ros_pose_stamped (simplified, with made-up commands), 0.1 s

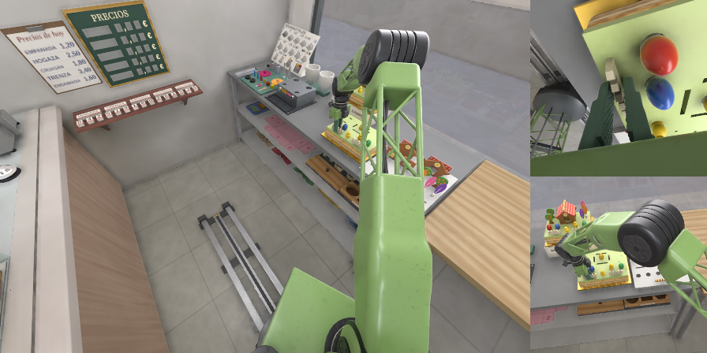R 973 289 53, -9 -19 -98, 90 -45 0, 15. Camera 6 230 760, 54 29 -79, 47 -88 0
pose: {position: {x: 0.9731, y: 0.2894, z: 0.0527}, orientation: {x: 0.845, y: 0.524, z: -0.090, w: 0.056}}
gripper: {position: 0.0146}

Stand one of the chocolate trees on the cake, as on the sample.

pose: {position: {x: 0.9732, y: 0.2894, z: 0.0566}, orientation: {x: 0.845, y: 0.524, z: -0.090, w: 0.057}}
